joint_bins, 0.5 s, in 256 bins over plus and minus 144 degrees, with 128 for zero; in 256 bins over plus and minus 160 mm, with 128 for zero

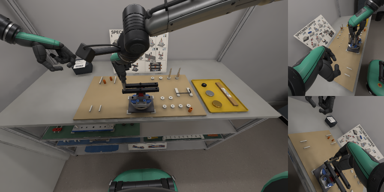R joints 137 22 -114 113 81 -50 69, 461 67 212, 6 1 -100, 87 50 6, 0, tips 14 38 124, 16 56 125, 7 45 63, -10 43 56, -22 42 51. L joints 117 74 -95 95 127 -74 -18, 479 272 248, -24 -24 -94, -70 71 0, 4, tips 18 -33 106, 18 -61 108, 6 -43 74, -10 -40 66, -22 -39 60. Torso joints 228. Base. Head -3 40. Camera 146 -4 456, 67 -4 -74, -5 -100 1

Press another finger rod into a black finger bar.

127 128 127 128 126 128 129 0 128 128 128 128 128 128 128 128 128 128 128 128 128 128 128 128 128 128 128 128 128 128 12 128 128 128 128 128 128 128 128 128 128 128 128 128 128 128 128 128 128 128 128 128
